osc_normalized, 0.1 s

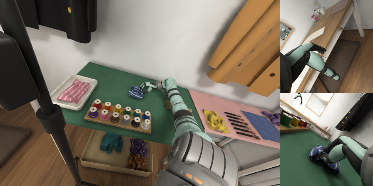R 444 -608 33, 31 44 -84, 77 40 49, 0, tips 12 28 104, 17 38 104, 4 37 103. L 666 220 168, 0 0 -100, -99 -16 0, 81, tips 13 10 103, 18 -89 104, 3 -89 105. Base. Head -55 30. Camera 212 -76 498, 31 -71 -63, -78 -57 26

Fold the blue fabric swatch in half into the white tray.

[0.011, -0.014, 0.009, -0.026, -0.001, -0.010, 0.99, 0.000, 0.000, 0.000, 0.000, 0.000, 0.000, 0.000, 0.000, 0.000, 0.000, 0.000, 0.000, 0.000, 0.000, 0.000, -1.00, 0.000, 0.000, 0.000, 0.000, 0.000, 0.000, 0.000, 0.000, 0.000, 0.000, 0.000, 0.000, 0.000, 0.000]
